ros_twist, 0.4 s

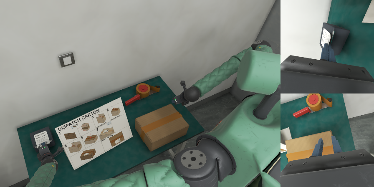R 535 -245 221, 52 -11 -85, -20 -98 1, 29. L 847 544 91, 91 -18 -38, -37 7 -93, 0. Base. Camera -5 591 1375, 48 -45 -75, -65 -76 5

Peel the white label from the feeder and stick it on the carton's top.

right_twist: {linear: {x: 0.001, y: 0.000, z: -0.001}, angular: {x: 0.00, y: 0.00, z: 0.00}}
right_gripper: {position: 0.029}
left_twist: {linear: {x: -0.015, y: 0.002, z: 0.076}, angular: {x: 0.00, y: 0.00, z: 0.00}}
left_gripper: {position: 0.000}
cmd_vel: {linear: {x: 0.000, y: 0.000}, angular: {z: 0.000}}
